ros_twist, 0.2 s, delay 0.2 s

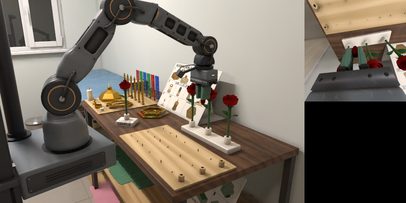R 546 -151 228, 1 0 -100, 13 99 0, 16. Base. Camera -167 -760 476, 58 76 -28, 79 -61 -2

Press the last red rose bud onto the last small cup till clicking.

twist: {linear: {x: 0.128, y: -0.119, z: 0.072}, angular: {x: 0.00, y: 0.00, z: 0.00}}
gripper: {position: 0.000}
cmd_vel: {linear: {x: 0.000, y: 0.000}, angular: {z: 0.00}}
